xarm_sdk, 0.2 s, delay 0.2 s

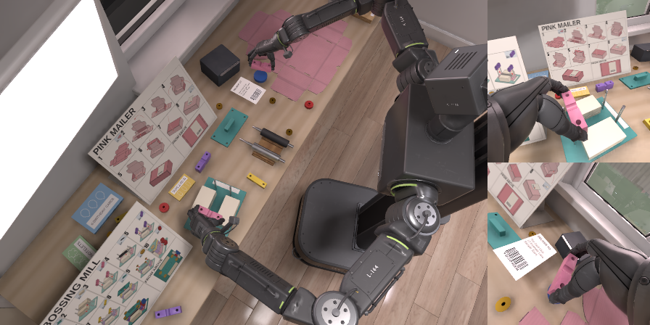R 551 -325 132, 1 15 -99, 100 -2 0, 71, tips 13 -3 105, 19 81 105, 5 81 105, -8 36 47, -18 35 43. L 581 275 159, -10 -52 -85, -98 18 0, 71, tips 13 3 105, 20 -81 106, 6 -81 105, -9 -36 47, -18 -35 43. Base. Camera 443 502 1178, 7 -38 -92, -97 -24 2
right.set_servo_cartesian([550.9, -325.4, 131.6, 179.9, -8.4, 88.8])
right.set_gripper_position(753)
right.move_thumb(13.4, -3.2, 104.7)
right.move_index(19.4, 80.8, 105.2)
right.move_middle(4.9, 80.8, 105.3)
right.move_ring(-8.2, 35.5, 46.6)
right.move_little(-18.5, 35.3, 42.5)
left.set_servo_cartesian([581.1, 275.4, 158.8, 180.0, -31.9, -100.4])
left.set_gripper_position(753)
left.move_thumb(12.6, 2.7, 104.7)
left.move_index(20.0, -81.2, 105.6)
left.move_middle(5.5, -81.3, 105.3)
left.move_ring(-8.8, -36.2, 46.8)
left.move_little(-18.4, -35.3, 42.8)
base.move(0.0, 0.0, 0.0)

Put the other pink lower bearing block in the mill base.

right.set_servo_cartesian([550.6, -325.6, 131.7, 179.9, -8.4, 88.8])
right.set_gripper_position(598)
right.move_thumb(12.9, 17.7, 105.7)
right.move_index(18.9, 69.3, 106.7)
right.move_middle(4.6, 69.3, 105.0)
right.move_ring(-8.2, 35.2, 46.8)
right.move_little(-18.2, 35.3, 42.5)
left.set_servo_cartesian([595.4, 288.1, 140.1, 180.0, -31.5, -98.9])
left.set_gripper_position(592)
left.move_thumb(13.7, -18.4, 105.7)
left.move_index(19.6, -68.8, 107.2)
left.move_middle(5.3, -70.2, 105.0)
left.move_ring(-9.1, -35.6, 46.6)
left.move_little(-18.1, -35.3, 42.7)
base.move(0.1, 0.1, 0.0)
